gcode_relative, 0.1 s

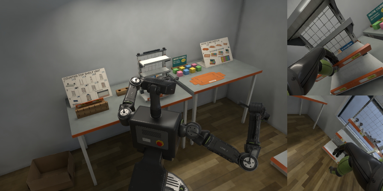R 290 -582 937, 7 -5 -100, 86 -50 8, 42, tips 15 18 124, 24 75 125, 6 75 125, -10 40 66, -21 39 59. L 676 185 911, 35 36 -86, -60 -63 -50, 5, tips 15 -36 125, 24 -57 125, 7 -57 126, -10 -43 56, -22 -42 50. Base. Camera -837 -321 1798, 77 35 -53, 37 -93 -7

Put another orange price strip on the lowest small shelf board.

T2 G91 G1 X-0.7 Y1.8 Z0.8 A0.0 B0.0 C0.0 S0.0
